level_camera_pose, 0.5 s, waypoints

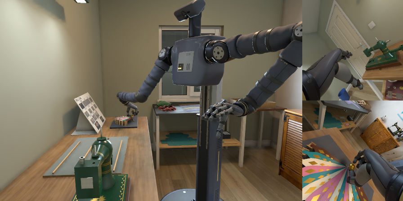R -167 405 1664, 0 100 -1, 92 1 40, 15, tips 17 26 106, 17 68 108, 7 43 74, -10 40 66, -21 39 60. L 222 207 685, -60 70 -39, 58 72 39, 96, tips 15 12 123, 21 -106 124, 4 -106 125, -13 -107 122, -28 -104 102. Base. Camera 459, 0 16 99, 100 1 0
R458601666500600499592501540015t500500500i500500500m500500500r500500500l500500500 L556552421440570461558572539096t500500500i500500500m500500500r500500500l500500500 B500500500

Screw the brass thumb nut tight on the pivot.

R458601667499600500513500599016t500500501
